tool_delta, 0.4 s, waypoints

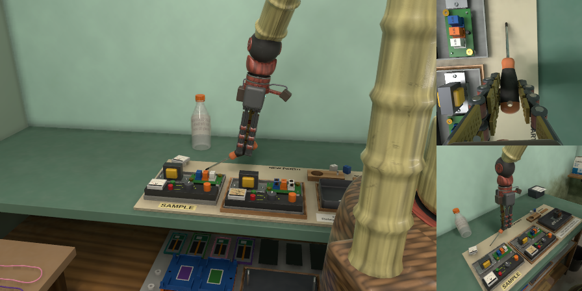R 73 399 994, -15 99 3, 18 0 98, 27. Base. Camera 1375, 0 37 93, 100 1 0

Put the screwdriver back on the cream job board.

R474499543500486500496 B501500500
